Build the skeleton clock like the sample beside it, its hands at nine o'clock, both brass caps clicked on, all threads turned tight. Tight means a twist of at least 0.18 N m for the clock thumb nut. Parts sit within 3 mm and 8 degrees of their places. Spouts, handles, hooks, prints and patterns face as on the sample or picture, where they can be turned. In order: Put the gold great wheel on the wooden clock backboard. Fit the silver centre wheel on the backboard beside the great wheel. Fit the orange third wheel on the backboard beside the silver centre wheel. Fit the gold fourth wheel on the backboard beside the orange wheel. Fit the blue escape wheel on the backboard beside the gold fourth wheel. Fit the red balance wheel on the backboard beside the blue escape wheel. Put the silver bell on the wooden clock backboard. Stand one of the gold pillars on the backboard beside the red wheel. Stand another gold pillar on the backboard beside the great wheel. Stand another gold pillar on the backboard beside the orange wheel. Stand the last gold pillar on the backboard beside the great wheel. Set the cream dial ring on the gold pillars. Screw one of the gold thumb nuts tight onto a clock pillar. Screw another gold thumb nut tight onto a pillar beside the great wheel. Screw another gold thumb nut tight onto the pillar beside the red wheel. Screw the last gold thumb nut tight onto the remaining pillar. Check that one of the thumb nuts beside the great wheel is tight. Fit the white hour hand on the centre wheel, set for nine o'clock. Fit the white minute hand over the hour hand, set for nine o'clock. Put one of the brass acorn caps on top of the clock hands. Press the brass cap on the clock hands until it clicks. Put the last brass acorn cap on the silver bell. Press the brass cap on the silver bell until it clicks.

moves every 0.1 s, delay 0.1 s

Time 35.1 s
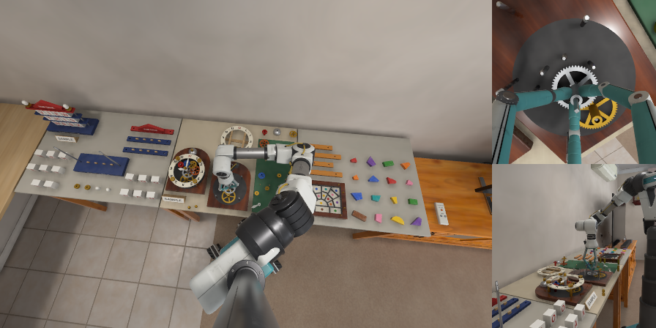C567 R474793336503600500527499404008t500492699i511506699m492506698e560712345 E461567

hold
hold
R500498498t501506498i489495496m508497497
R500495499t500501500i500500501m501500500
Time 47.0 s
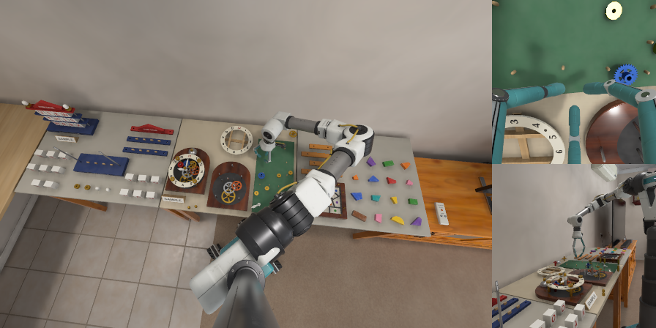C567 R528784382495600500434497425028t500480699i517511699m483511699e597668340 E461567

R544501542
R543501542501500498500
R543501543
R543501542501500498500
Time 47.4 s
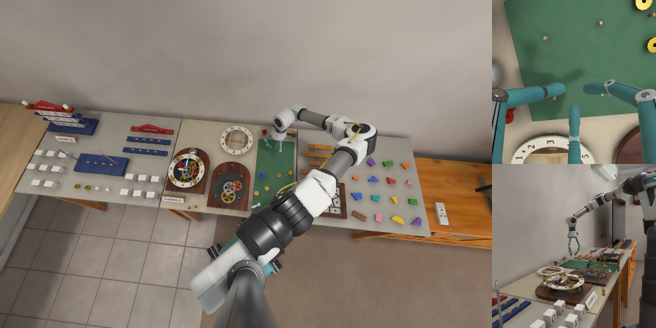C567 R542784396497600500434498425028t500480699i517511699m483511699e598667339 E461567

R544501542
R543502542502500498500
R543503542
R543504542
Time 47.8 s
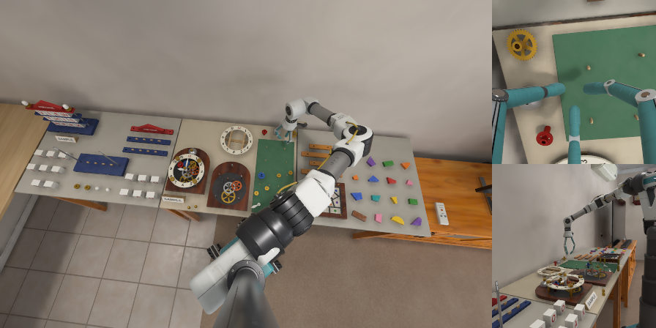C567 R560786414499600501434500425028t500480699i517511699m483511699e595673340 E461567

R541505540501500499500
R534508532
R525510523501500498500
R514508512
